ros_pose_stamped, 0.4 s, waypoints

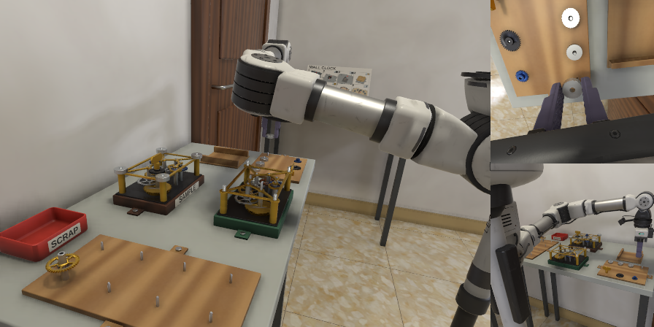R 642 -360 85, 0 1 -100, 99 12 0, 24. Base. Camera 470 513 294, 25 -91 -33, -96 -29 6
pose: {position: {x: 0.6419, y: -0.3602, z: 0.0854}, orientation: {x: -0.665, y: -0.747, z: -0.004, w: 0.001}}
gripper: {position: 0.0240}
base: {forward: 0.0000, left: 0.0000, turn_left: 0.000}

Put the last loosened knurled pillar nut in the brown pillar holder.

pose: {position: {x: 0.6489, y: -0.3788, z: 0.0740}, orientation: {x: -0.691, y: -0.723, z: -0.002, w: -0.002}}
gripper: {position: 0.0195}
base: {forward: -0.0001, left: -0.0001, turn_left: 0.000}
